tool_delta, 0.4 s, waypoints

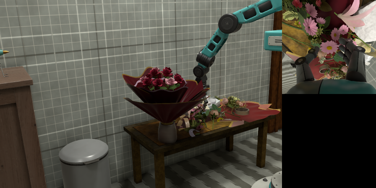R 343 504 1589, 5 98 21, -38 -17 91, 49, tips 0 -32 122, 19 30 123, 0 31 123, -19 30 123. Camera 604, -1 25 97, 100 6 0

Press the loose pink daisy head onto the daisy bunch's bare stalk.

R500500500500500500482t500509499i500496500m500493500r500496500
